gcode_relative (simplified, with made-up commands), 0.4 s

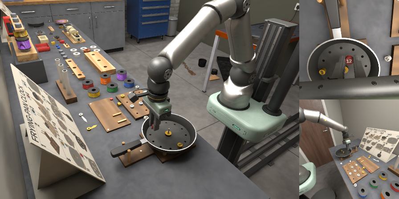R 567 33 93, 0 0 -100, -3 -100 0, 17. Camera 915 482 600, -48 -67 -57, -84 54 6

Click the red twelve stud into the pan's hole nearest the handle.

G91 G1 X11.8 Y18.9 Z-27.1 A-0.1 B0.2 C1.2 S0.3
